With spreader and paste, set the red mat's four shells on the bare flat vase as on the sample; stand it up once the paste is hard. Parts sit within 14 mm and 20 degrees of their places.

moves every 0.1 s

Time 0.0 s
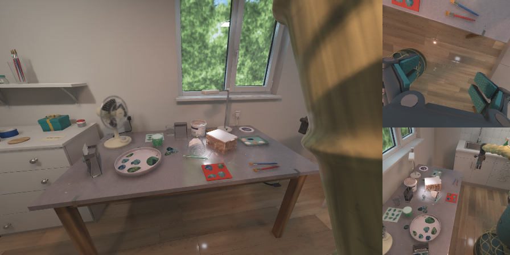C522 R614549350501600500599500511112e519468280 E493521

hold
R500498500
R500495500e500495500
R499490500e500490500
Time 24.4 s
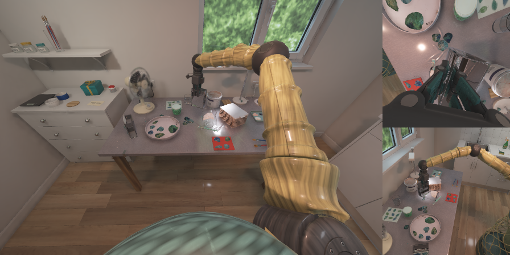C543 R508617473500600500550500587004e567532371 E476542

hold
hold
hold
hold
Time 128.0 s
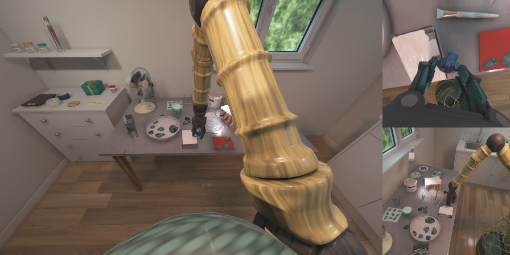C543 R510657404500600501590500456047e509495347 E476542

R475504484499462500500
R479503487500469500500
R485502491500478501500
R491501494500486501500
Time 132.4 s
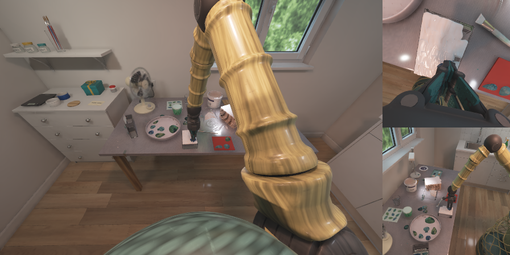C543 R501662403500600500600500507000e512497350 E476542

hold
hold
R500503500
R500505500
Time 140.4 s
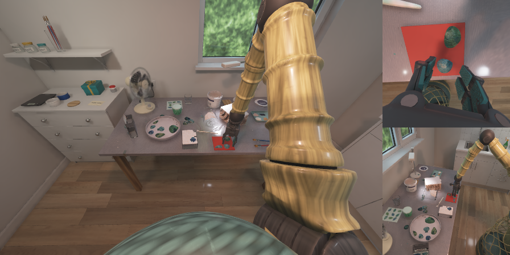C543 R563669397500600500597500474056e555499355 E476542

R501503500501460500500
R501502499501466500500
R500502500500473500500
R500502500500482500500
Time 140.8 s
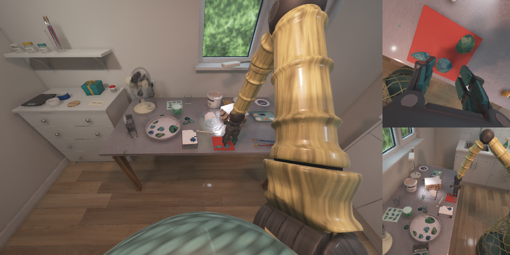C543 R564671397500600500598500521056e562500355 E476542

R500501500500488500500
R500500499500494500500
hold
hold
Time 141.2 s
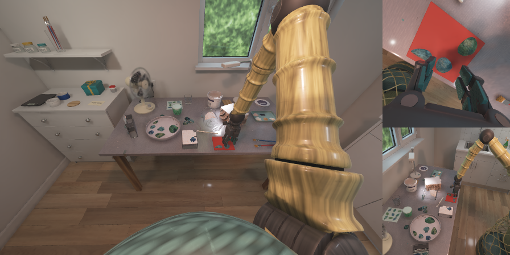C543 R564671397500600500596500529056e564501355 E476542

hold
R499507500
R498513501500499500500
R498515501
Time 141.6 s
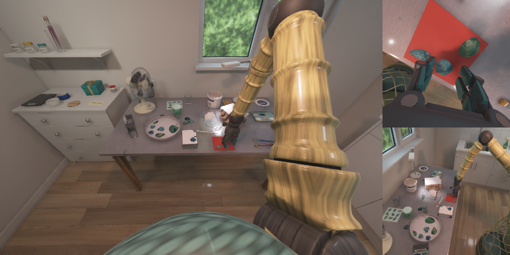C543 R564674397500600500596500529056e564503357 E476542

R498511500
R497506498
R495502498
R496501499
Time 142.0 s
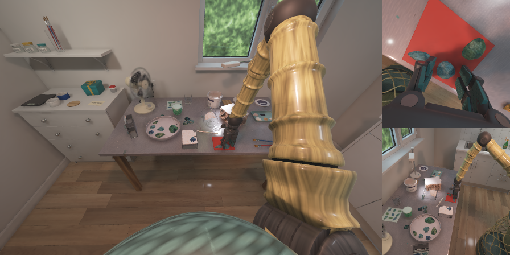C543 R562677397500600500596500530056e563506359 E476542

R499502500
R501504500
R501505500
R500504499
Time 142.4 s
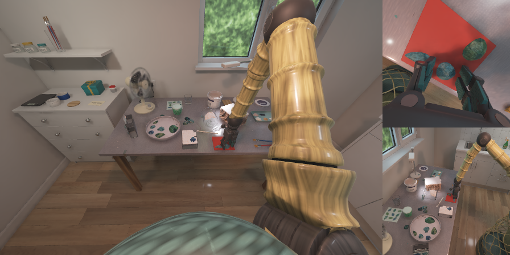C543 R562678397499600500596501530057e563507359 E476542

hold
hold
hold
R500503500500500499476
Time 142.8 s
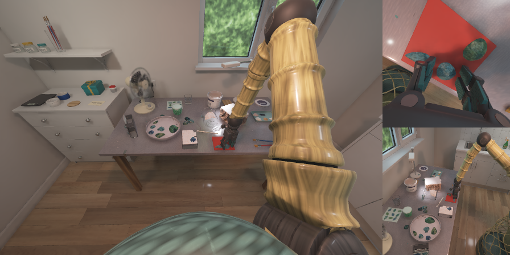C543 R562678397499600500596501529057e564507359 E476542

hold
hold
hold
hold
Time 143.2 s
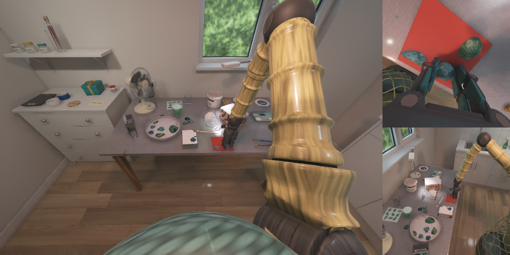C543 R562678397499600500596501530039e563507359 E476542

hold
R500498499
R500491499
R500481500
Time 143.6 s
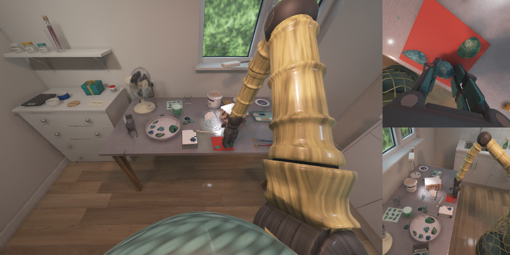C543 R562676397500600500596500529033e563505358 E476542

R499473499
R498472499500499500500
R498484500
hold
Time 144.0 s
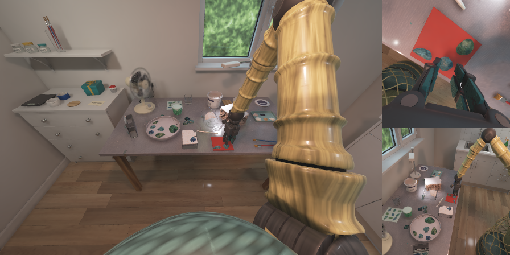C543 R562667397500600500595500530033e563498353 E476542

hold
hold
R499499499
R499500499500501500523
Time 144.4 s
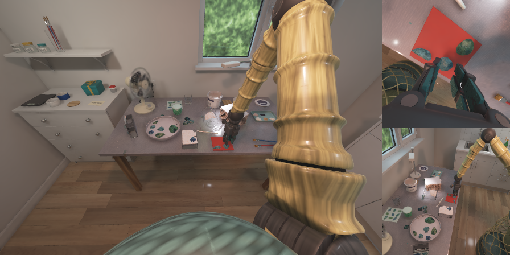C543 R562667397500600500595500530033e563498353 E476542

R500505500500507499500
R501509500500513499500
R500513500500518498500
R500515499500519498500
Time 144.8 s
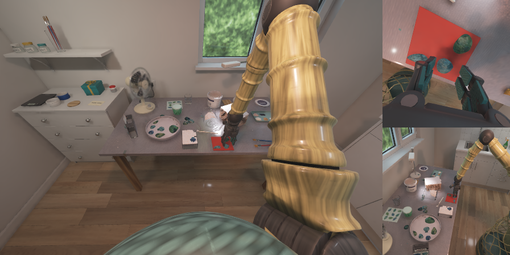C543 R562672397502600500600498510056e558501356 E476542

R500516499500514498500
R502514499501507499500
R507510500
R514506499
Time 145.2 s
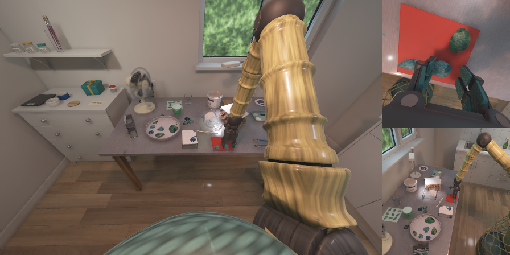C543 R564677397503600500600497500056e556505359 E476542

R520502500
R524501500
R525501500
R524499500
